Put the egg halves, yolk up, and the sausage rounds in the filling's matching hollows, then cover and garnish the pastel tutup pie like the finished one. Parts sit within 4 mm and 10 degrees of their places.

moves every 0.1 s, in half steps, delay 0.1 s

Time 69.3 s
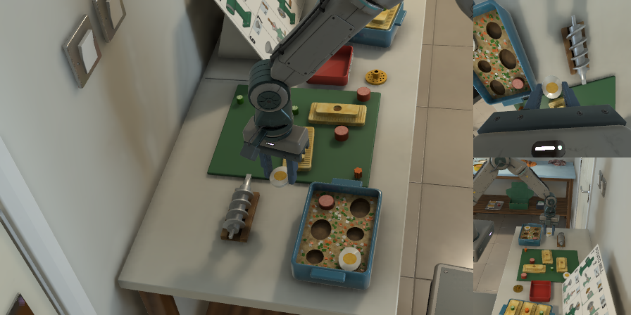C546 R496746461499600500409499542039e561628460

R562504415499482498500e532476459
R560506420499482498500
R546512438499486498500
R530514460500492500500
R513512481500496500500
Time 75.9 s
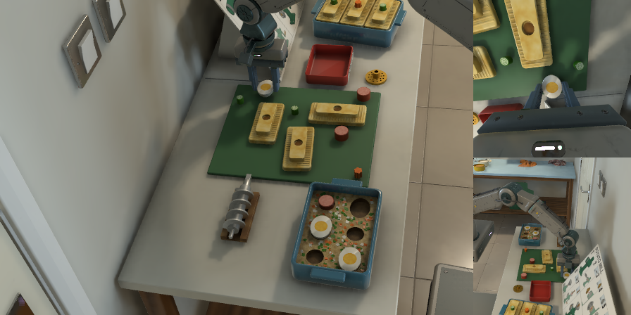C546 R489760548500600500404500527039e553658504

R526434440
R536450416
R542472404
R543490400
R543498400e525444443
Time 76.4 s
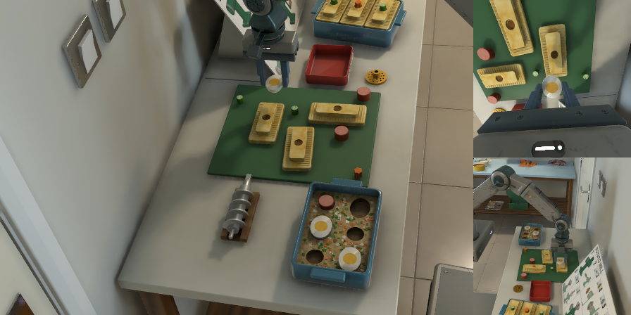C546 R496746532500600501404500527039e561640494

R545500399e525450443
R545500399
R543500400
R543500400
R543502398
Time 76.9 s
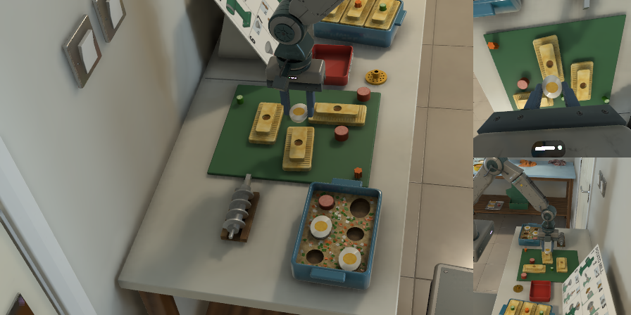C546 R507746505500600501404500527039e568627479

R545500397
R545500399
R543500400500502500500
R543500400
R543500400
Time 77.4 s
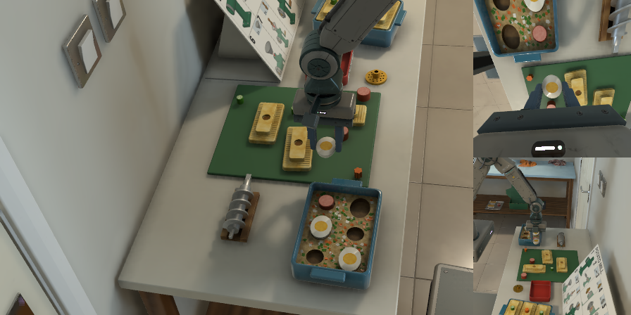C546 R519746478500600501404500528039e575620467

R544504401
R541508406
R532512426
R521514450
R512510476
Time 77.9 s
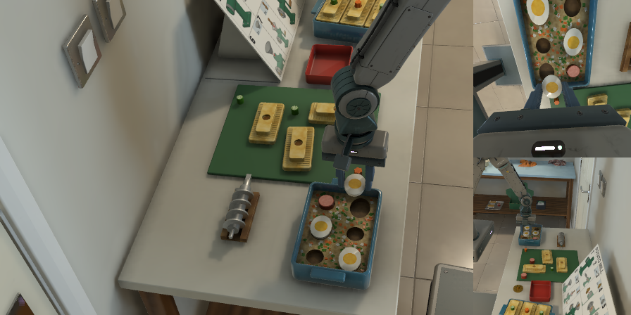C546 R529747454500600501404499528039e580616456

hold
hold
hold
hold
R499514502
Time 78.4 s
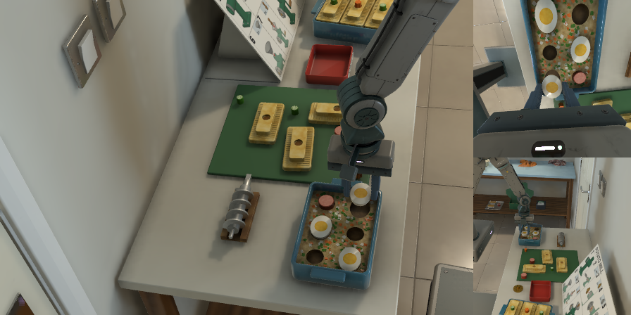C546 R531749451500600500404500528039e580616455

R497530503
R497536503
R498532501
R500524500
R500516500
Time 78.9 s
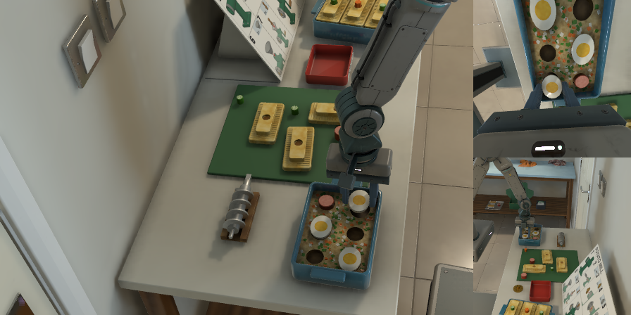C546 R530755451500600500404500528039e574619455

hold
hold
hold
R500500500500498500504
hold
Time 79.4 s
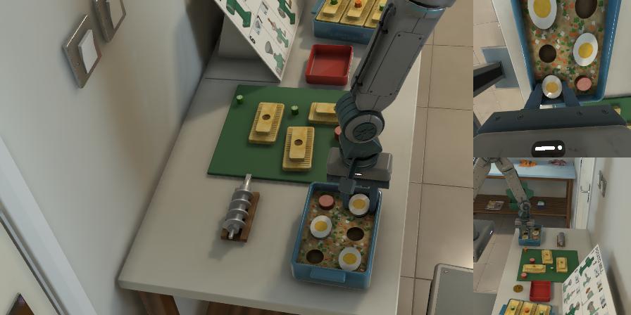C546 R530757451500600500404500528039e572620455

R500500500500500500500
hold
hold
hold
R501466502
R498436507500502500500
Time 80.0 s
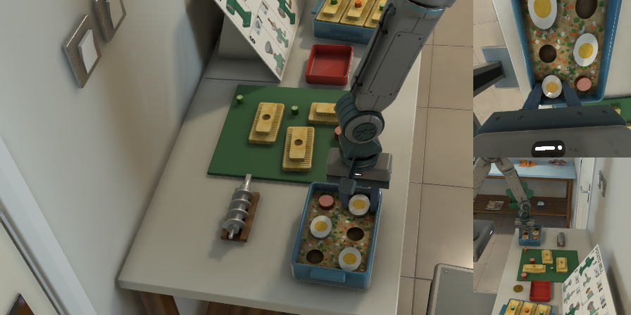C546 R530757451500600500404500528043e572620455

R499436532500514500500
R497460559500526500496
R495480581500532500500
R495490589500534500500e502500520
R496496591500536500500
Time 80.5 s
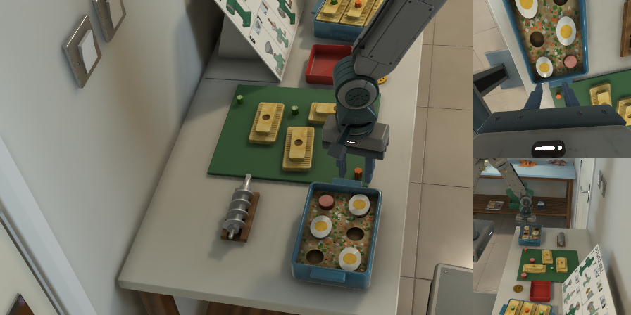C546 R530745462500600500409500542039e582615459

R495500589500536500500
R496502593500534500500
R496502593500534500500
R496506591500534500500
R497516588502536499500
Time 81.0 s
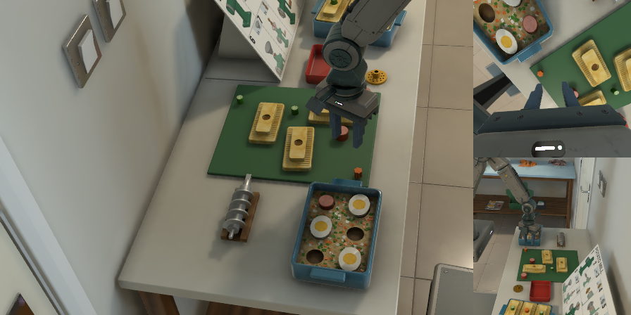C546 R528745486500600500427500568039e580617466

R497532580502536499500
R497548566500532500500
R497550540500522500500
R499542519501514502500
R499524504
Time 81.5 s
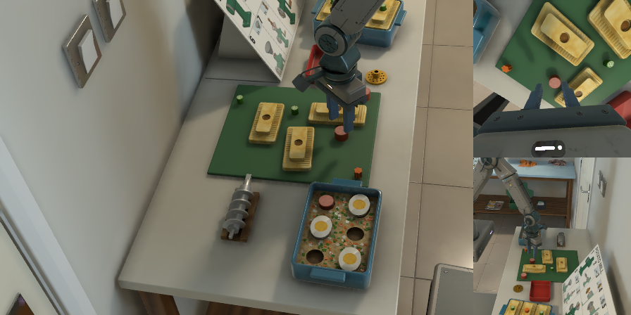C546 R528754505501600500449501586039e571624476

R501508502500502500500
R500500500
hold
hold
hold
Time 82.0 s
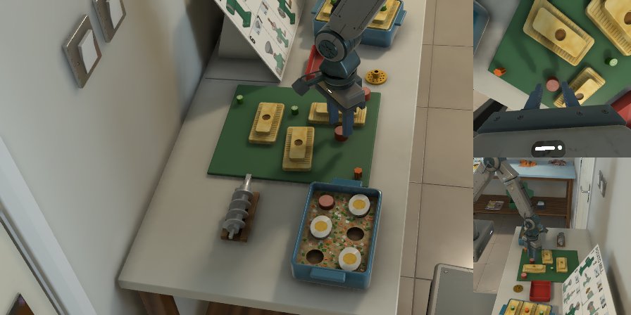C546 R527757506500600500452500588039e569626477

R502508501
R503518503
R503522503
R501516502
R500508500
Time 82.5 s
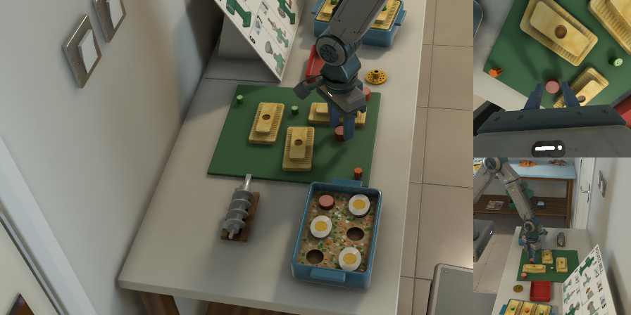C546 R528761506500600500452500588039e568627479

hold
hold
R500500500500500500489
hold
hold
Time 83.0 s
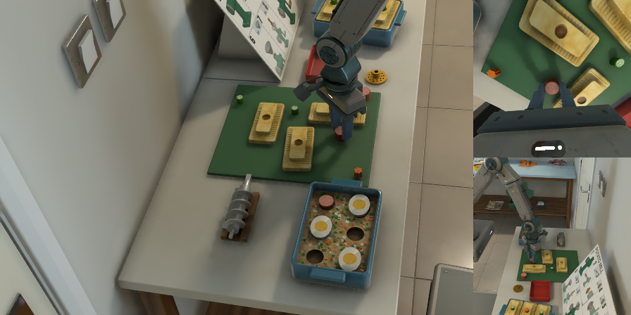C546 R528761506500600500452500588029e567628479

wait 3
R499476498
R499452490
R500434465
R500436435
R497452413
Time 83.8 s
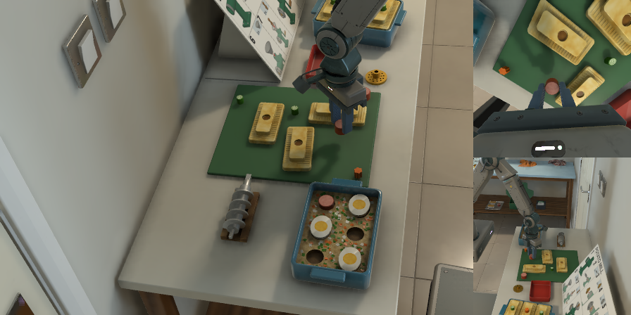C546 R528753503500600500452500588029e572623475

R497474399
R497490392
R497498392
R497500392500500500500e505494446
R497500392
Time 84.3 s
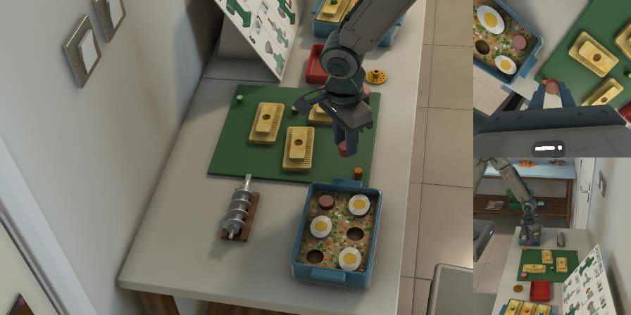C546 R527746477500600500452500588029e579617461

R497500390
R497502392
R498504394
R497506399
R498512421500500500500
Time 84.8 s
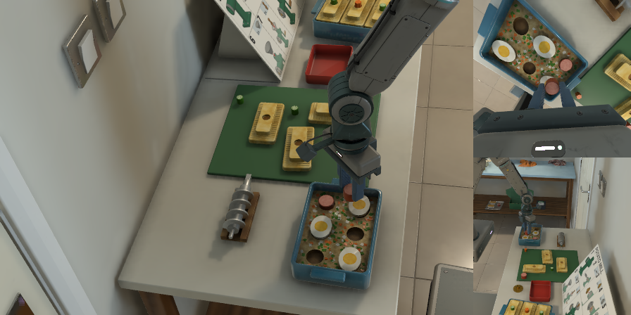C546 R527746449500600500452500588029e579616448

R499516448
R499510475
R498502492
hold
hold
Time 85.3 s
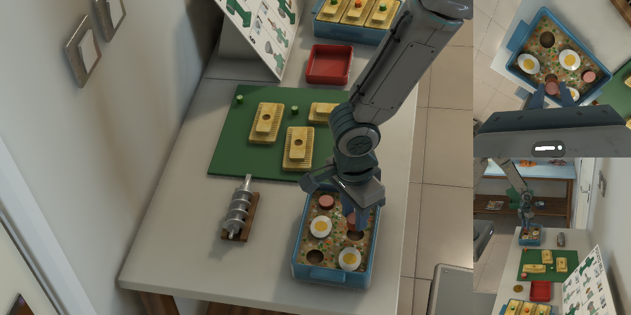C546 R526749436500600500452500588029e577618442

R500500500
R500504500
R501518498
R503532495
R503532497
R502526499
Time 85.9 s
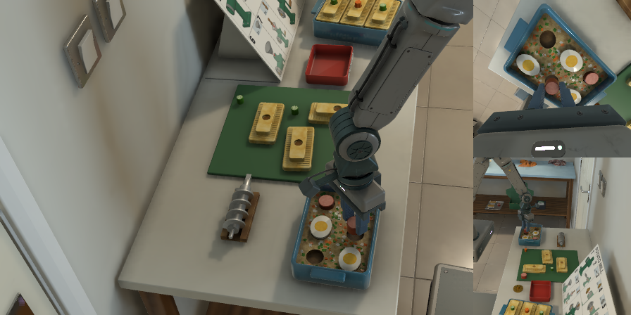C546 R526752436500600500452500588029e574620442

R500520500
R500518500
hold
hold
hold
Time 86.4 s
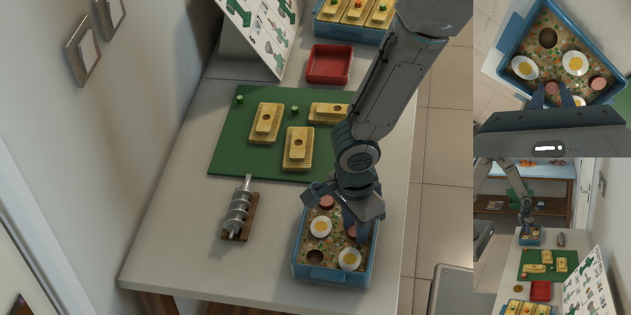C546 R527758435500600500452500588029e570622441

R500500500500500500504
hold
hold
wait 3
R498464501
R498432507500502500500
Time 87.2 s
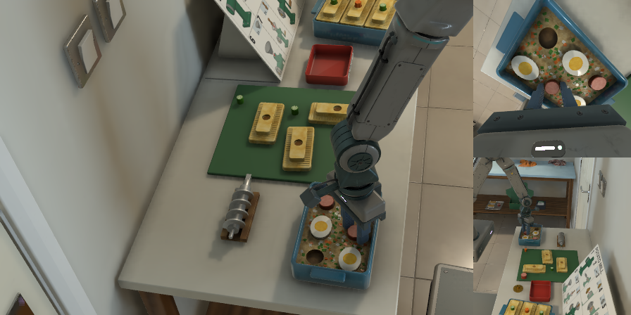C546 R527758435500600500452500588033e570622441

R507432538500514500500
R513458571500528500506
R516482595500536500500
R521492604500538500500
R522498608500540500500
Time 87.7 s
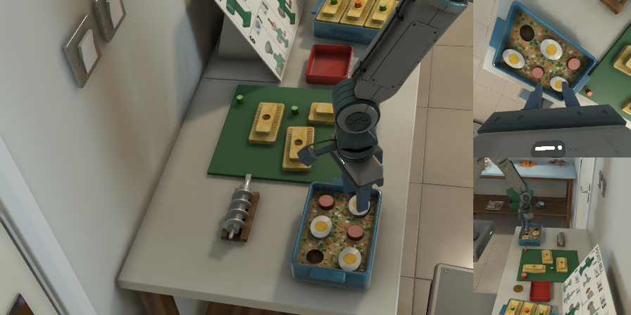C546 R528745448500600500467500594039e582615447

R520500609500540500500
R520500609500538500500
R520498609500538500500
R520500609502540499500e491506528
R520500609502540499500e488508529
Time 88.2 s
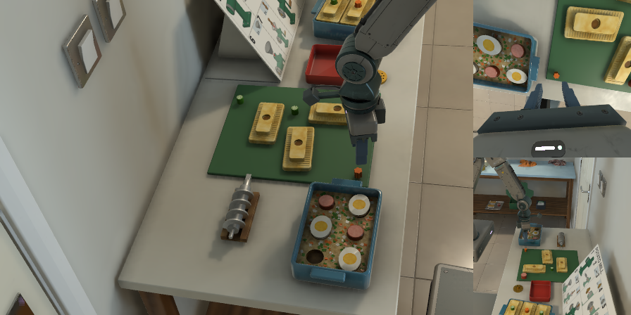C546 R534745477499600500502500600039e583615457

R520500609500538500500e485510534
R520500611500538500500e485512540
R520500609500538500500
R519500607502540499500
R520502609502540499500
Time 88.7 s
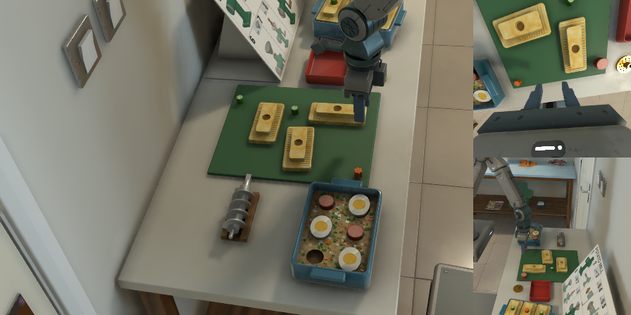C546 R539745506500600500537500593039e579618467

R519510607500538500500
R519530599500538500500
R517546587500536500500
R511554557502528499500
R504548528502518499500
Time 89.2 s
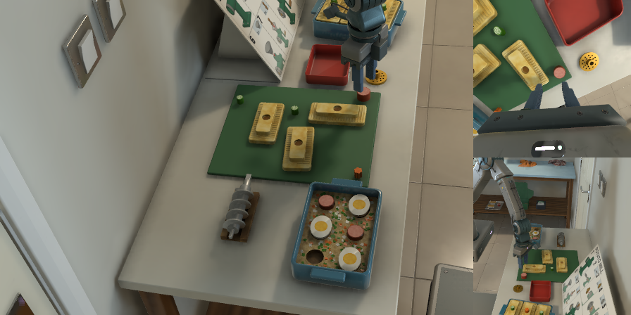C546 R544750532500600500567500575039e572625481

R500528506
R500510500
hold
R499500498
hold
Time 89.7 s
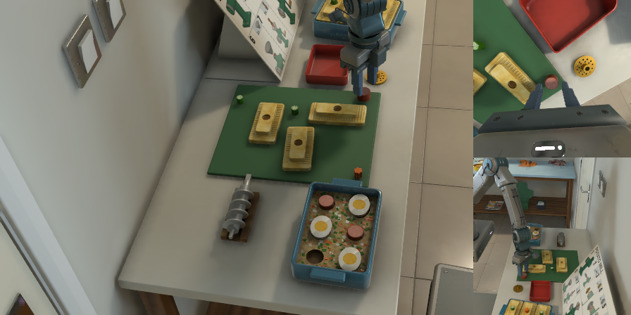C546 R544757536500600500572499569039e568630485

hold
R498510501
R495518504
R495522504
R499516502
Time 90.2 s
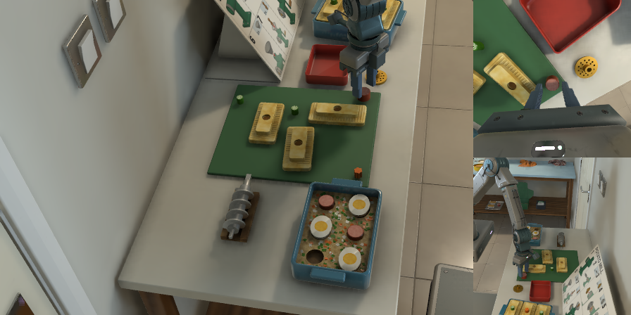C546 R544759536500600500572499569039e567631486

hold
R502502499
hold
R500500500500500500490
hold
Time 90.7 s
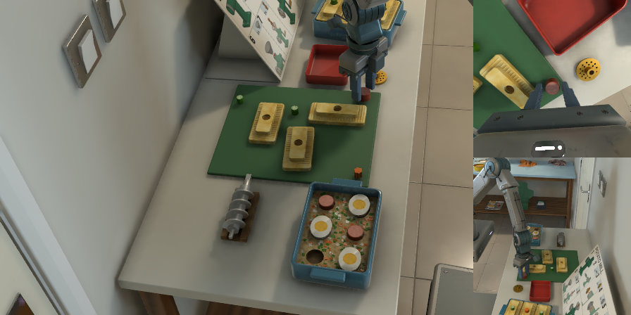C546 R544761536500600501572499569039e566632487

hold
hold
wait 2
R499476496
R497452490
R490434465
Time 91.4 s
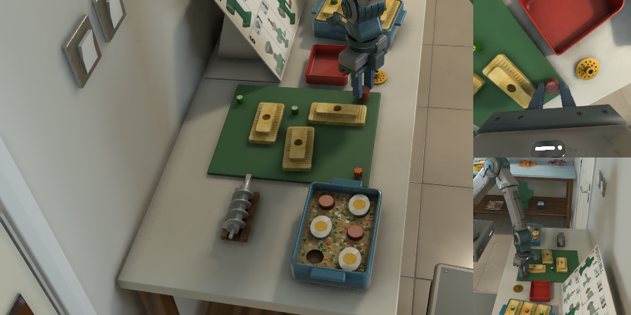C546 R543758536500600500572499569029e567631486

R480434439
R471452417
R467474403
R465490398e506482436
R465498396e503488439
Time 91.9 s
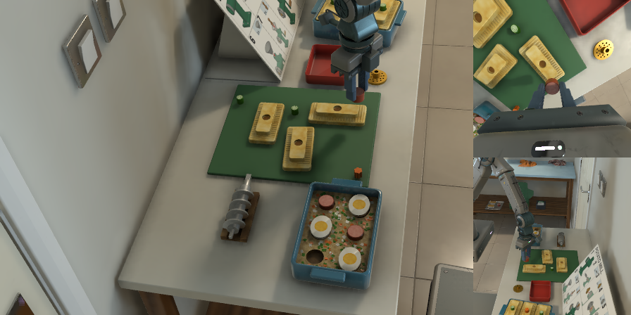C546 R537746517500600501572499569029e573622471

R465500396e502492445
R465502396e504492449
R467500395e502494449
R465500396e502496449
R465500398e502500449
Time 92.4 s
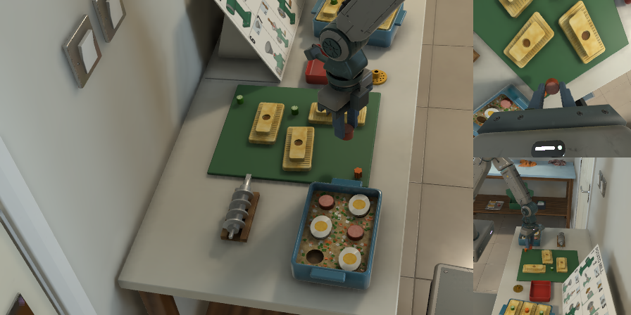C546 R528746489500600501572499569029e573619456

R465500398
R465500398
R465500396
R465500396
R465500396
